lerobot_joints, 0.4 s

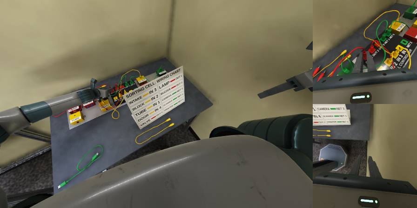R joints 106 127 -82 135 -83 97 4, 227 -583 1147, 25 2 -97, 8 -100 0, 28. L joints 67 40 -100 93 -157 31 63, 745 151 877, 66 -37 -66, -48 -88 0, 13. Torso joints 815. Base. Head -19 58. Camera 118 -24 1525, 49 -17 -85, -33 -95 0
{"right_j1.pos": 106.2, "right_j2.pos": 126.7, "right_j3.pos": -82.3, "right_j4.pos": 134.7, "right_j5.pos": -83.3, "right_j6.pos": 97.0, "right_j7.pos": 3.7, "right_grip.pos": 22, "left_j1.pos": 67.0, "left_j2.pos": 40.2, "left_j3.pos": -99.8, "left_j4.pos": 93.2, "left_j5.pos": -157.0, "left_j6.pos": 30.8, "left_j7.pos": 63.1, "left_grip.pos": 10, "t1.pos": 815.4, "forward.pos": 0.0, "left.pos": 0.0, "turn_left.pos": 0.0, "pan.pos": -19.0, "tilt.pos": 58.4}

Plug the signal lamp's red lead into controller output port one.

{"right_j1.pos": 106.1, "right_j2.pos": 126.4, "right_j3.pos": -82.4, "right_j4.pos": 134.7, "right_j5.pos": -83.4, "right_j6.pos": 96.9, "right_j7.pos": 3.9, "right_grip.pos": 22, "left_j1.pos": 65.1, "left_j2.pos": 39.4, "left_j3.pos": -99.0, "left_j4.pos": 90.9, "left_j5.pos": -158.2, "left_j6.pos": 29.7, "left_j7.pos": 63.0, "left_grip.pos": 0, "t1.pos": 815.2, "forward.pos": 0.0, "left.pos": 0.0, "turn_left.pos": 0.0, "pan.pos": -19.0, "tilt.pos": 58.4}
